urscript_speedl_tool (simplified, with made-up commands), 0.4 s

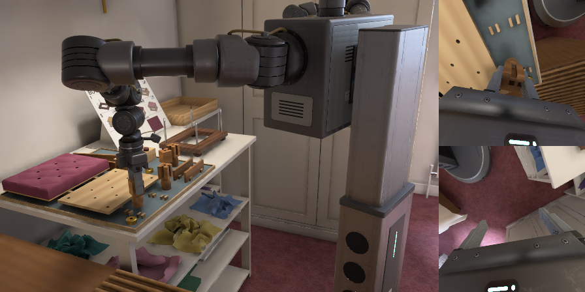R 287 322 1609, 1 100 0, -71 0 70, 110. L -260 493 1056, 0 100 0, 54 0 -84, 36. Base. Camera 575, -1 33 94, 100 3 0

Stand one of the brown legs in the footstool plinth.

right: speedl(in_tool([0.000, 0.000, 0.000, 0.00, 0.00, 0.00]), a=5)
right: rq_move(0)
left: speedl(in_tool([0.000, 0.000, -0.179, 0.00, 0.00, 0.00]), a=5)
left: rq_move(196)
set_base([0.000, 0.000, 0.000])
